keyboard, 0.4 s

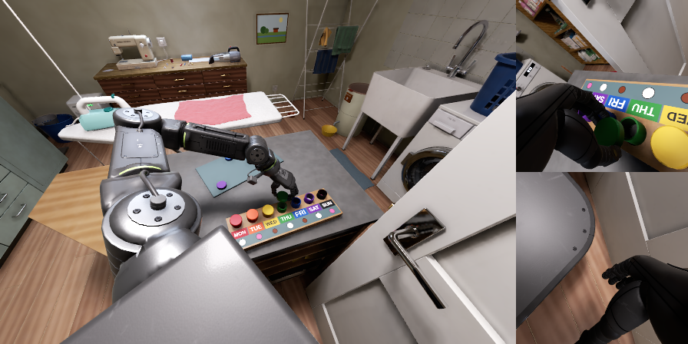R 167 1006 -280, -31 87 -39, 67 49 57, 81, tips 13 -10 103, 18 89 104, 3 90 105, -11 90 102, -24 88 86. L 86 495 351, 0 100 1, -97 0 25, 34, tips 13 -15 104, 20 -62 105, 5 -62 105, -9 -35 47, -18 -35 43. Base. Head 48 47. Camera 1362, 0 73 68, 100 0 0

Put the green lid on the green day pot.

L> d1 r1 s8 e1 x15
